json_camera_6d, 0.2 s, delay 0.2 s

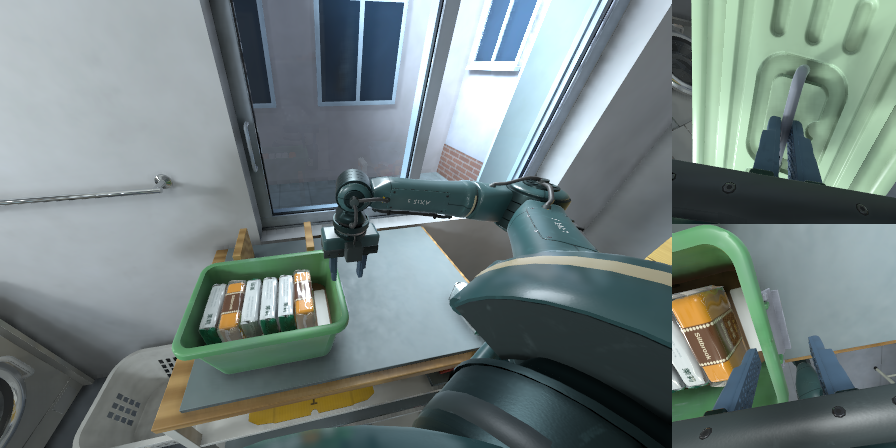R 25 111 513, -3 82 58, 98 -9 17, 50. L -602 311 96, -20 71 68, 79 53 -32, 9. Base. Camera 609, 0 -81 -58
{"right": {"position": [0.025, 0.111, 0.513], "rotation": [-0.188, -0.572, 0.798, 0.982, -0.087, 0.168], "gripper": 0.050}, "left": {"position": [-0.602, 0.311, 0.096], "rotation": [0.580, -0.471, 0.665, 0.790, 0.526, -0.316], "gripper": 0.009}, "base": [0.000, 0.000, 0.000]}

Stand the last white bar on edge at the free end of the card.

{"right": {"position": [0.138, 0.112, 0.530], "rotation": [-0.196, -0.570, 0.798, 0.980, -0.101, 0.169], "gripper": 0.050}, "left": {"position": [-0.602, 0.311, 0.096], "rotation": [0.580, -0.470, 0.666, 0.789, 0.527, -0.315], "gripper": 0.000}, "base": [0.000, 0.000, 0.000]}
